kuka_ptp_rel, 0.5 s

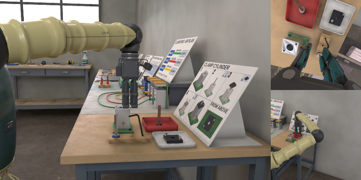R joints 118 35 81 99 -67 -94 -129, 715 -79 133, 1 0 -100, 21 -98 0, 36. Torso joints 424. Camera 810 -923 315, -9 98 -16, 100 9 1

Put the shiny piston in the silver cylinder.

PTP_REL {A1 1.39, A2 5.92, A3 -0.29, A4 6.44, A5 0.30, A6 -0.31, A7 0.61}
SET_torso({t1 1.0})
